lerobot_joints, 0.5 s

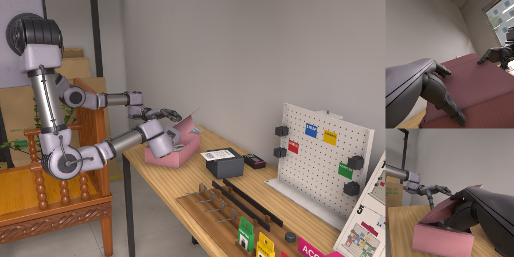R joints -5 14 107 79 -49 -35, 478 -141 107, 23 70 -67, 77 29 57, 28, tips 14 39 124, 27 113 121, 5 51 123, -11 52 120, -29 54 109. L joints 34 -1 52 89 -73 -78, 596 -3 108, 6 -80 -60, -40 53 -75, 96, tips 15 12 123, 26 -102 126, 5 -106 126, -16 -107 121, -39 -100 104. Torso joints 457. Base. Camera -215 -1241 588, 58 75 -31, 79 -61 0
{"right_j1.pos": -5.3, "right_j2.pos": 14.0, "right_j3.pos": 107.3, "right_j4.pos": 78.5, "right_j5.pos": -49.5, "right_j6.pos": -35.5, "right_grip.pos": 29, "right_thumb_x.pos": 14.4, "right_thumb_y.pos": 39.3, "right_thumb_z.pos": 124.4, "right_index_x.pos": 26.7, "right_index_y.pos": 113.0, "right_index_z.pos": 121.2, "right_middle_x.pos": 5.0, "right_middle_y.pos": 51.0, "right_middle_z.pos": 122.7, "right_ring_x.pos": -11.2, "right_ring_y.pos": 52.1, "right_ring_z.pos": 120.1, "right_little_x.pos": -29.5, "right_little_y.pos": 53.8, "right_little_z.pos": 108.5, "left_j1.pos": 33.7, "left_j2.pos": -1.2, "left_j3.pos": 51.7, "left_j4.pos": 88.8, "left_j5.pos": -72.5, "left_j6.pos": -77.9, "left_grip.pos": 100, "left_thumb_x.pos": 14.7, "left_thumb_y.pos": 12.1, "left_thumb_z.pos": 122.6, "left_index_x.pos": 25.5, "left_index_y.pos": -101.8, "left_index_z.pos": 125.6, "left_middle_x.pos": 5.0, "left_middle_y.pos": -106.4, "left_middle_z.pos": 125.5, "left_ring_x.pos": -16.2, "left_ring_y.pos": -106.9, "left_ring_z.pos": 121.2, "left_little_x.pos": -39.3, "left_little_y.pos": -99.9, "left_little_z.pos": 104.3, "t1.pos": 457.1, "forward.pos": 0.0, "left.pos": 0.0, "turn_left.pos": 0.0}

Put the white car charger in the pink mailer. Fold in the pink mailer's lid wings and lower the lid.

{"right_j1.pos": -5.3, "right_j2.pos": 14.0, "right_j3.pos": 107.3, "right_j4.pos": 78.3, "right_j5.pos": -49.6, "right_j6.pos": -35.3, "right_grip.pos": 34, "right_thumb_x.pos": 14.5, "right_thumb_y.pos": 39.1, "right_thumb_z.pos": 124.4, "right_index_x.pos": 28.3, "right_index_y.pos": 123.0, "right_index_z.pos": 115.7, "right_middle_x.pos": 5.0, "right_middle_y.pos": 51.9, "right_middle_z.pos": 122.9, "right_ring_x.pos": -11.0, "right_ring_y.pos": 51.6, "right_ring_z.pos": 119.5, "right_little_x.pos": -29.6, "right_little_y.pos": 53.4, "right_little_z.pos": 107.8, "left_j1.pos": 33.7, "left_j2.pos": -1.2, "left_j3.pos": 51.6, "left_j4.pos": 88.6, "left_j5.pos": -72.5, "left_j6.pos": -77.8, "left_grip.pos": 100, "left_thumb_x.pos": 14.7, "left_thumb_y.pos": 12.2, "left_thumb_z.pos": 123.7, "left_index_x.pos": 25.7, "left_index_y.pos": -105.6, "left_index_z.pos": 124.1, "left_middle_x.pos": 5.0, "left_middle_y.pos": -106.6, "left_middle_z.pos": 125.5, "left_ring_x.pos": -16.2, "left_ring_y.pos": -105.5, "left_ring_z.pos": 121.5, "left_little_x.pos": -40.1, "left_little_y.pos": -101.7, "left_little_z.pos": 102.8, "t1.pos": 457.1, "forward.pos": 0.0, "left.pos": -0.1, "turn_left.pos": 0.0}
